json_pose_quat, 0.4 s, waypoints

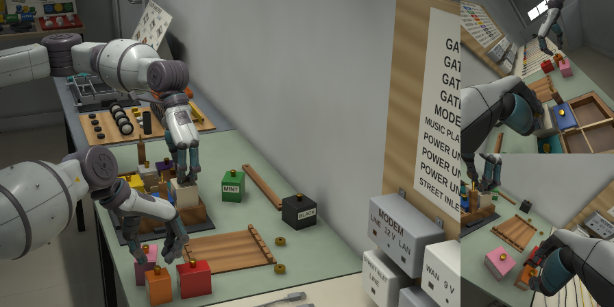R 591 -410 960, 0 0 -100, 100 2 0, 32, tips 22 32 153, 34 84 155, 9 84 155. L 737 -94 978, -1 0 -100, -17 99 0, 6, tips 21 -45 153, 34 -70 155, 9 -72 154. Base. Camera 363 -1605 1708, 29 87 -40, 95 -32 -2
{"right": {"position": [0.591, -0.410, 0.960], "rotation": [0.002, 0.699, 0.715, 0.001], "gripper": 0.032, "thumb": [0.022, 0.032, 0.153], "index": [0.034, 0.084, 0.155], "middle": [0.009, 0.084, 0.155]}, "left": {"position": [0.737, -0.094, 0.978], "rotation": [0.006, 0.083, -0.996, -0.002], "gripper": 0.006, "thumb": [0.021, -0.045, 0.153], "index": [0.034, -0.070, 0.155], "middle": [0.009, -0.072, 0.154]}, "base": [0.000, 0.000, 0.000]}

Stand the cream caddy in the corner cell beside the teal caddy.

{"right": {"position": [0.590, -0.410, 0.960], "index": [0.033, 0.084, 0.155]}, "left": {"position": [0.737, -0.094, 0.962], "gripper": 0.000, "thumb": [0.022, -0.051, 0.152], "index": [0.033, -0.067, 0.154], "middle": [0.009, -0.071, 0.154]}}
